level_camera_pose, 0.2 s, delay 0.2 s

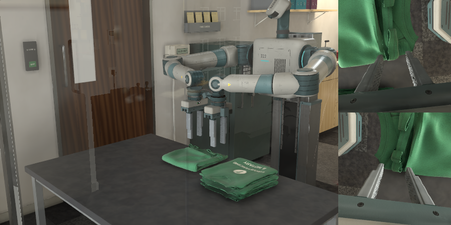R 107 524 1730, 0 100 0, -74 0 -67, 50. L 201 525 1614, 0 100 0, 75 0 67, 51. Base. Camera 610, 0 23 97, 100 2 0
R527631682500600500426500433050 L550631654500600500575500567051 B500500500

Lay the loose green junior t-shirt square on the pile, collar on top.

R526637681499600500426499433050 L549638653500600500575500567051
